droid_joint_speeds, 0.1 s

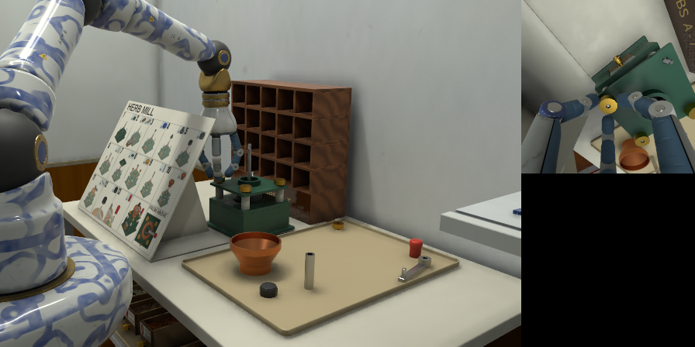R joints -57 47 -47 81 34 66 71, 538 251 948, 3 -3 -100, 42 -91 4, 28, tips 0 -22 147, 19 11 146, -19 11 147. Torso joints 526. Base. Camera -52 -717 1219, 57 79 -23, 81 -59 1

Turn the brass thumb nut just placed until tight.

[0.28, -0.15, 0.47, 0.00, -0.32, -0.12, -1.68, 0.79, 0.000, -0.012, 0.002, 0.000, 0.000, 0.000, 0.000, 0.000, 0.000, -0.001, 0.000, 0.000, 0.00]
